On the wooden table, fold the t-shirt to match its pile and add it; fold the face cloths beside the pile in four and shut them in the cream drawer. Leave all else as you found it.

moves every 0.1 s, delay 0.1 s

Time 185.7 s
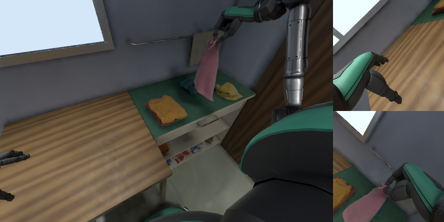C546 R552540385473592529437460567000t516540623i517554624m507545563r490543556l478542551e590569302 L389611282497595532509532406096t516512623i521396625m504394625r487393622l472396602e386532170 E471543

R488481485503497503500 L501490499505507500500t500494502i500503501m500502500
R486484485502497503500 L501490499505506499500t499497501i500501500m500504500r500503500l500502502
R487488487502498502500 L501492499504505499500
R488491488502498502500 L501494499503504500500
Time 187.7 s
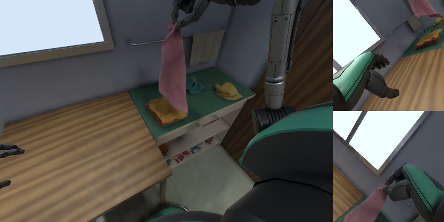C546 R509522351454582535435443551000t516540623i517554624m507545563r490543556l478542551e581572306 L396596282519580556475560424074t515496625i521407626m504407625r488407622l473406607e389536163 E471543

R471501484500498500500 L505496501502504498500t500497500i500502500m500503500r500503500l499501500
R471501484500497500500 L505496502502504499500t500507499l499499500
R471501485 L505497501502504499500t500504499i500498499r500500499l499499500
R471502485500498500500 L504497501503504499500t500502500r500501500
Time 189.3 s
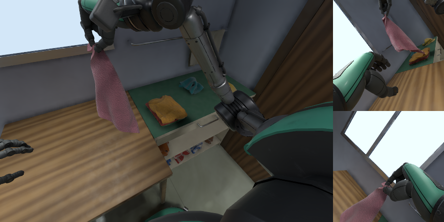C546 R461530329451582529430443542000t516540623i517554624m507545563r490543556l478542551e555570316 L405593284537571561464571439060t515490625i521416626m504415625r488415622l473413609e386537169 E471543

hold
hold
hold
hold
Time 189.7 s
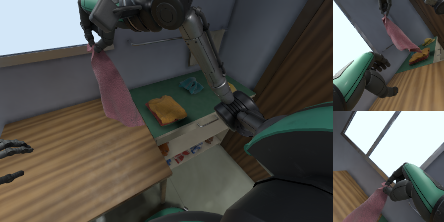C546 R461530329450582529430442542000t516540623i517554624m507545563r490543556l478542551e555570316 L405593284537571561464571439060t515491625i521416625m504415625r488415622l473413609e386537169 E471543

hold
E512499
E539498
E570496
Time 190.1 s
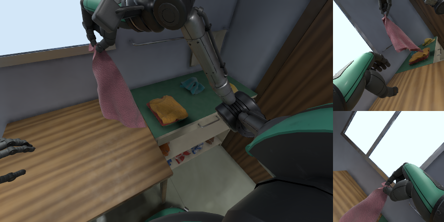C546 R463530330451582530431442544000t516540623i517554624m507545563r490543556l478542551e557570314 L406593287538571560462571440060t515491625i521416625m504415625r488415622l473413609e385537172 E473543

E593495
E595494
E575496
hold
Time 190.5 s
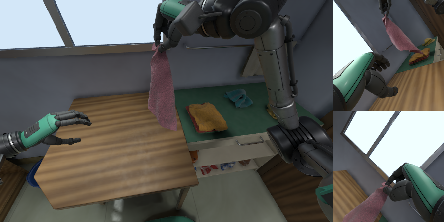C545 R504530337465582546452442566000t516540623i517554624m507545563r490543556l478542551e586570288 L435593317557571542443571458060t515491625i521416625m504415625r488415622l473413609e374538217 E494542

hold
hold
hold
hold
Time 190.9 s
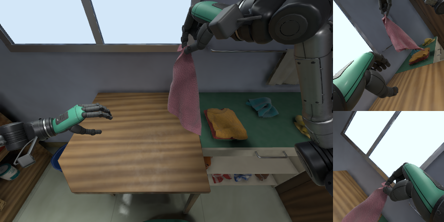C545 R515530336470582549459442571000t516540623i517554624m507545563r490543556l478542551e592570279 L445593323561571536439571464060t515491625i521416625m504415625r488415622l473413609e374538231 E500541

hold
hold
hold
hold
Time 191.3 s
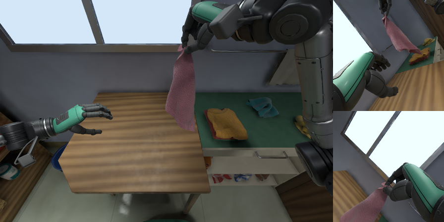C545 R515530336470582549459442571000t516540623i517554624m507545563r490543556l478542551e592570279 L445593323561571536439571464060t515491625i521416625m504415625r488415622l473413609e374538231 E500541

hold
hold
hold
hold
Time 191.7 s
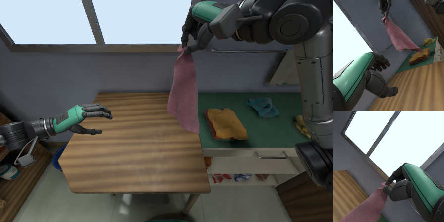C545 R515530336470582549459442571000t516540623i517554624m507545563r490543556l478542551e592570279 L445593323561571536439571464060t515491625i521416625m504415625r488415622l473413609e374538231 E500541

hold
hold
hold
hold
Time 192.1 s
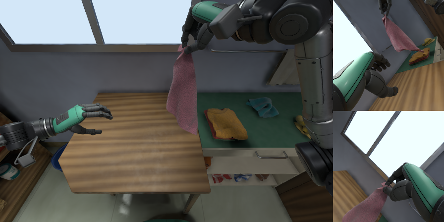C545 R515530336470582549459442571000t516540623i517554624m507545563r490543556l478542551e592570279 L445593323561571536439571464060t515491625i521416625m504415625r488415622l473413609e374538231 E500541

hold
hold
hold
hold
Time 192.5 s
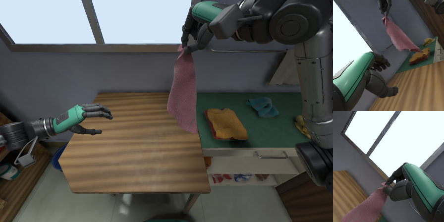C545 R515530336470582549459442571000t516540623i517554624m507545563r490543556l478542551e592570279 L445593323561571536439571464060t515491625i521416625m504415625r488415622l473413609e374538231 E500541

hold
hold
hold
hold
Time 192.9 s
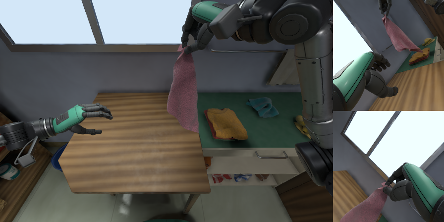C545 R515530336470582549459442571000t516540623i517554624m507545563r490543556l478542551e592570279 L445593323561571536439571464060t515491625i521416625m504415625r488415622l473413609e374538231 E500541

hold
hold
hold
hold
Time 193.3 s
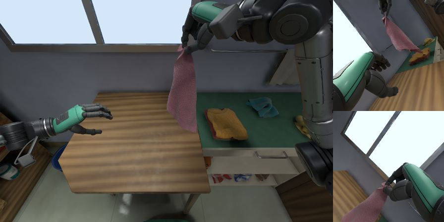C545 R515530336470582549459442571000t516540623i517554624m507545563r490543556l478542551e592570279 L445593323561571536439571464060t515491625i521416625m504415625r488415622l473413609e374538231 E500541

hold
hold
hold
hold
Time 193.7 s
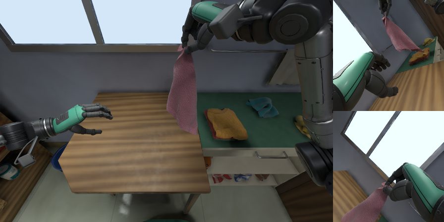C545 R515530336470582549459442571000t516540623i517554624m507545563r490543556l478542551e592570279 L445593323561571536439571464060t515491625i521416625m504415625r488415622l473413609e374538231 E500541

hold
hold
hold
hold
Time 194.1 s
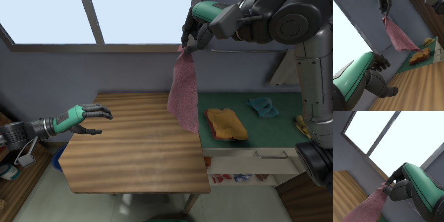C545 R515530336470582549459442571000t516540623i517554624m507545563r490543556l478542551e592570279 L445593323561571536439571464060t515491625i521416625m504415625r488415622l473413609e374538231 E500541

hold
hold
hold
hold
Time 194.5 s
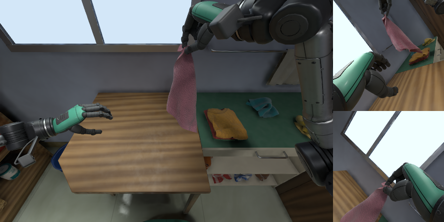C545 R515530336470582549459442571000t516540623i517554624m507545563r490543556l478542551e592570279 L445593323561571536439571464060t515491625i521416625m504415625r488415622l473413609e374538231 E500541

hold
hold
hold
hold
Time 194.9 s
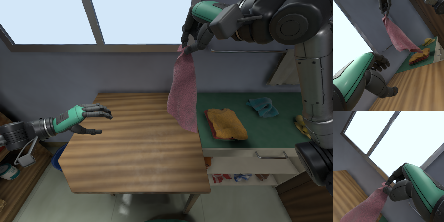C545 R515530336470582549459442571000t516540623i517554624m507545563r490543556l478542551e592570279 L445593323561571536439571464060t515491625i521416625m504415625r488415622l473413609e374538231 E500541

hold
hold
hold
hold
